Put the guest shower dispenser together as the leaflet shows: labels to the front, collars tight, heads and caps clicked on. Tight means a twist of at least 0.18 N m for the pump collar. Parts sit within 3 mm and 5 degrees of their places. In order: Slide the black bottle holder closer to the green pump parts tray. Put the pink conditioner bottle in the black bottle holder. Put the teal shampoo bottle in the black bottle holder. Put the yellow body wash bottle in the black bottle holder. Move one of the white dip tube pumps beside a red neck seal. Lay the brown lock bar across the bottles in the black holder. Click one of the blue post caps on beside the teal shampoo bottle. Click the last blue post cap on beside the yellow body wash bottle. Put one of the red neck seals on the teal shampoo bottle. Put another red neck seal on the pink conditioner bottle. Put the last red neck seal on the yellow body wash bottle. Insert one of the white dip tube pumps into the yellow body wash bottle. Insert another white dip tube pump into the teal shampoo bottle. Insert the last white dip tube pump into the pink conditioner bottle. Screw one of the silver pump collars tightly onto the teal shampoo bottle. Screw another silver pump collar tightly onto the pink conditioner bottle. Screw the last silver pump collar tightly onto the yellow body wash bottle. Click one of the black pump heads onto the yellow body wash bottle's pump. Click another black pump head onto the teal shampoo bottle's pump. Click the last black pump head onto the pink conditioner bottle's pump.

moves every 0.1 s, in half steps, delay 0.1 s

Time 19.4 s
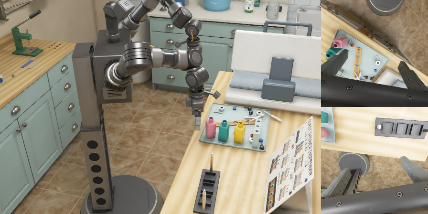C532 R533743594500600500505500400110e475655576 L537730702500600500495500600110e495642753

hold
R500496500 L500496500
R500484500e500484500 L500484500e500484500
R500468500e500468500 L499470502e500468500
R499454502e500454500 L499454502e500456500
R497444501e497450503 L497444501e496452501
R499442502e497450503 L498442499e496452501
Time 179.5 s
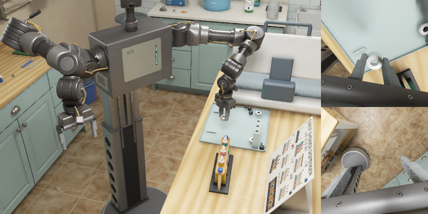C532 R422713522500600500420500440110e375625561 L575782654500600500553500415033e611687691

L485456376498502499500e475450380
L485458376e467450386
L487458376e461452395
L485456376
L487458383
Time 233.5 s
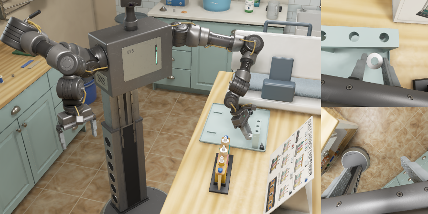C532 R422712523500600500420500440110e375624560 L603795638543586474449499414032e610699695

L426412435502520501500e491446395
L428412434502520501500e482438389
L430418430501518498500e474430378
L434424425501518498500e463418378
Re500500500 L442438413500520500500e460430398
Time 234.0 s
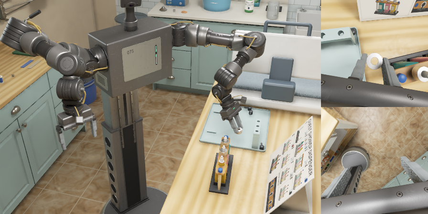C532 R422712523500600500420500440110e375624560 L585774621538586467435500424032e606683668

L451450401500520500500e464456423
L461466390502520501500e466480435
L466472381500520500500e466484441
L472484377500520500500
L473486373497520501500
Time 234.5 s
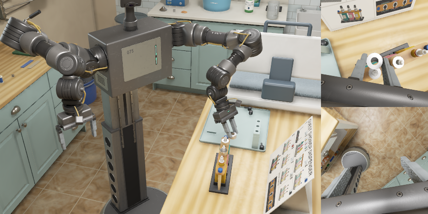C532 R422712523500600500420500440110e375624560 L575766591532587462422501437032e596676651

L472488371497520501500
L474488378497518501500
L480490403498514499500
L488494438498510499500
L495496466498506499500
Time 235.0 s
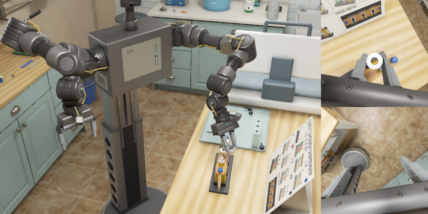C532 R422713522500600500420500440110e375624560 L569763567527586457415500447032e588677639

L499498480500504500500
L499498491500502500500
hold
hold
hold
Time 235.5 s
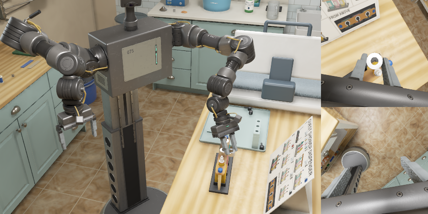C532 R422712523500600500420500440110e375624560 L569763565526586457414500448032e586678638

hold
L480508510
L458516517
L451526518
L461532514
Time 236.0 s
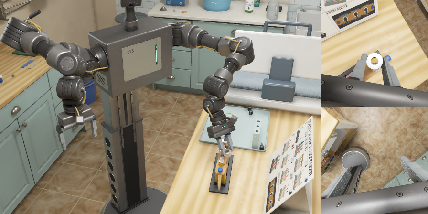C532 R422712523500600500420500440110e375624560 L563766567526586457414500448032e585679636

L478544509
L492546504
L501532503
hold
hold
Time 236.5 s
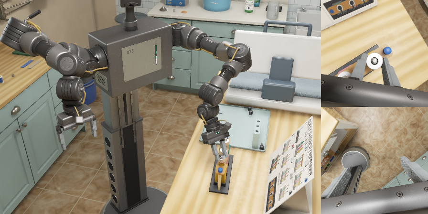C532 R422712523500600500420500440110e375624560 L560774568526586457414500448032e583685634

hold
hold
L500502500500508500500
L501504498500524500500
L500506500500536500500
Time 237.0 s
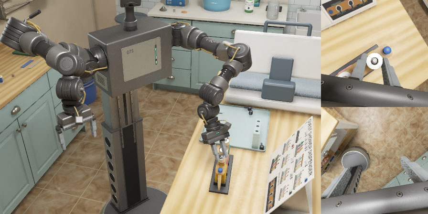C532 R422713522500600500420500440110e375624560 L560774568523586455411500454032e585686636

L499504502499540502500
L499504502
L500504500499494502500
L498506499500470500500
L499504497501460498500
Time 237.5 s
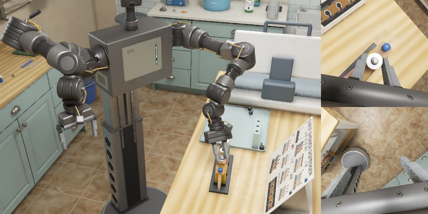C532 R422712523500600500420500440110e375624560 L560775568519586453408499462032e587687639

L500506500501458498500
L502504501500458500500
L501504503500476500500
L502504501500506500500
L500504500500530500500
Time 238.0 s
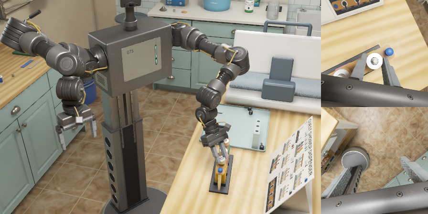C532 R422712523500600500420500440110e375624560 L560776568529586459418500442032e581688633

L500504500500540500500
hold
L502504501500496500500
L502506501500472500500
L500506500500462500500
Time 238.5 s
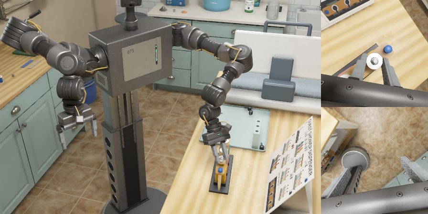C532 R422712523500600500420500440110e375624560 L560776568526586456414500449032e584688635

L500506500500460500500
L500506500502458501500
L502504501502476501500
L500506500500506500500
L500506500500530500500
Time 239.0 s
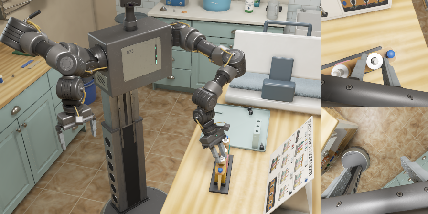C532 R422713523500600500420500440110e375624560 L560776568535586463427500431032e577690629

L499504502499540502500
L501504503499534502500
L502504501
hold
hold
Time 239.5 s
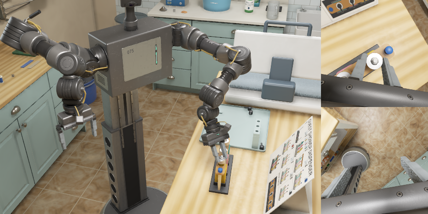C532 R422712523500600500420500440110e375624560 L560776568526586456415499448032e584689635

hold
L502504501
L502504501502504501500
L502504501502516501500
L501504503500530500500
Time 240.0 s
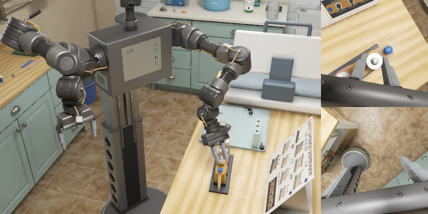C532 R422712523500600500420500440110e375624560 L560776568525586456413500451032e584689636

L499504502500540500500
L500504500500538500500
L501504498499512502500
L501504496499482502500
L501504496500464500500
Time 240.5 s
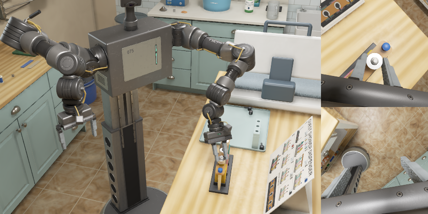C532 R422712523500600500420500440110e375624560 L560776568517586452407499464032e588689640

L503504497501460498500
L504504499500460500500
L504504501500464500500
L503504503500490500500
L501504504500518500500
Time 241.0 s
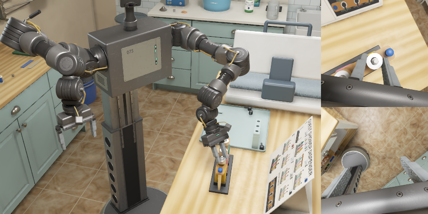C532 R422712523500600500420500440110e375624560 L560776568530586459420500440032e581690633

L499504504500536500500
L499504504502536501500
L497504501502512501500
L500504500500484500500
L499504497500464500500
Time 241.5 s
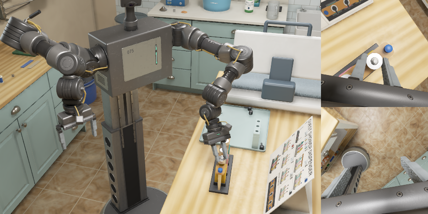C532 R422712523500600500420500440110e375624560 L560776568524586455412500452032e585690637

L499504496500460500500
L499502496500460500500
L503500499500464500500
L504500501500490500500
L504502501500520500500
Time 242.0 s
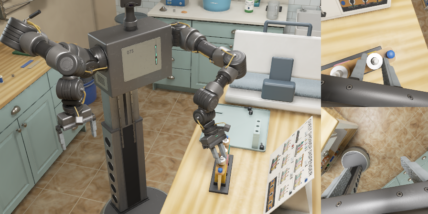C532 R422712522500600500420500440110e375624560 L560777568535586464429500430032e577692630

L501504503500538500500
L499504502500538500500
L497502501500526500500
hold
L498502499500502500500
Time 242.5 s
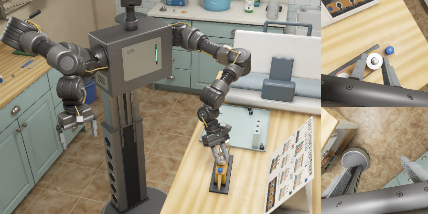C532 R422712523500600500420500440110e375624560 L560777568526586456414500449032e584692636

hold
L500502500
hold
L500502500499500502514
L500502500500500500509
